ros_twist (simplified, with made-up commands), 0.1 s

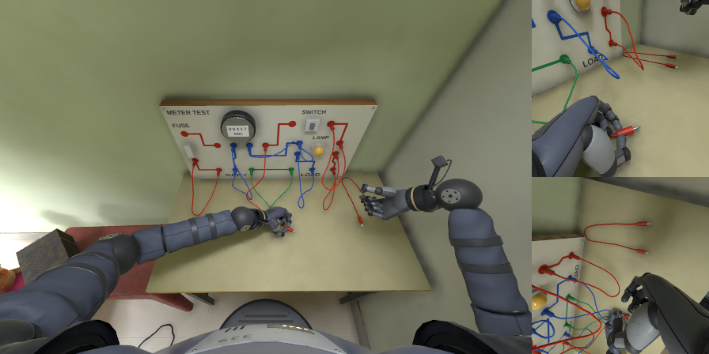R 458 -282 191, 43 86 -28, 6 -34 -94, 16, tips 17 25 106, 17 69 107, 6 43 74, -10 40 66, -22 39 60. L 429 -81 -4, -26 -48 -84, -87 49 0, 1, tips 18 -34 106, 19 -56 107, 7 -43 71, -10 -40 63, -21 -39 57. Base. Head 0 52. Camera 125 0 695, 62 0 -78, 0 -100 0

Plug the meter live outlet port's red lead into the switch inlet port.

right_twist: {linear: {x: 0.000, y: 0.000, z: 0.000}, angular: {x: 0.00, y: 0.00, z: 0.00}}
right_gripper: {position: 0.017}
right_thumb: {thumb_x: 0.000, thumb_y: 0.000, thumb_z: 0.000}
right_index: {index_x: 0.000, index_y: 0.000, index_z: 0.000}
right_middle: {middle_x: 0.000, middle_y: 0.000, middle_z: 0.000}
right_ring: {ring_x: 0.000, ring_y: 0.000, ring_z: 0.000}
right_little: {little_x: 0.000, little_y: 0.000, little_z: 0.000}
left_twist: {linear: {x: -0.003, y: -0.002, z: 0.007}, angular: {x: 0.00, y: 0.00, z: 0.00}}
left_gripper: {position: 0.000}
left_thumb: {thumb_x: 0.001, thumb_y: -0.013, thumb_z: 0.004}
left_index: {index_x: 0.000, index_y: 0.000, index_z: 0.000}
left_middle: {middle_x: 0.000, middle_y: 0.000, middle_z: 0.000}
left_ring: {ring_x: 0.000, ring_y: 0.001, ring_z: -0.013}
left_little: {little_x: 0.000, little_y: 0.000, little_z: 0.000}
cmd_vel: {linear: {x: 0.000, y: 0.000}, angular: {z: 0.00}}
head: {pan: 0.00, tilt: 0.00}
